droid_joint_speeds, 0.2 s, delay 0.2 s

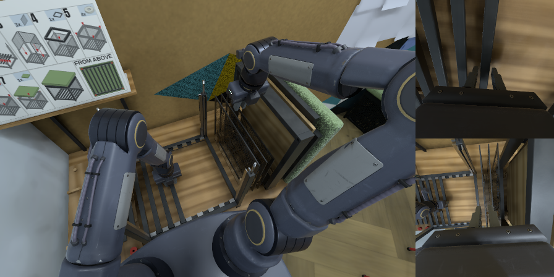R joints 13 3 9 108 -24 54 5, 427 -306 416, 26 -2 -97, 0 -100 2, 16. L joints -35 77 -18 94 0 19 30, 421 -1 43, 0 0 -100, 0 -100 0, 30. Torso joints 578. Base. Camera 40 -29 881, 53 -22 -82, -38 -92 0

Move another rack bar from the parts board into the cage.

[0.00, 0.00, 0.00, 0.00, 0.00, 0.00, 0.01, 0.86, 0.09, -0.58, -0.07, 0.37, -0.10, 0.15, -0.18, 0.72, 0.000, 0.000, 0.000, 0.00]
